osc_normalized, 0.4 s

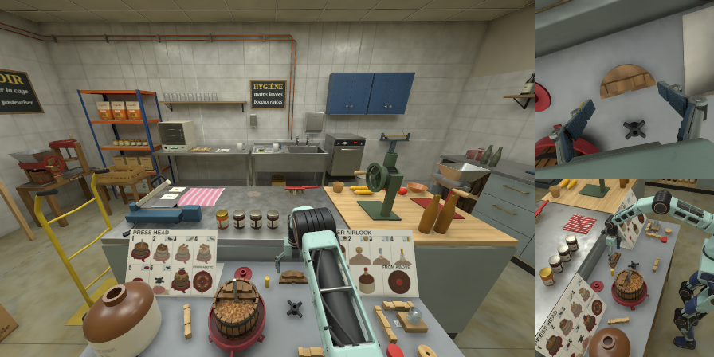R 656 13 72, -1 0 -100, -1 -100 0, 128. Base. Camera 13 135 817, 93 0 -37, 0 -100 0

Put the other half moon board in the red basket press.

[0.005, -0.008, -0.010, 0.000, 0.000, 0.000, -0.86, 0.000, 0.000, 0.000]
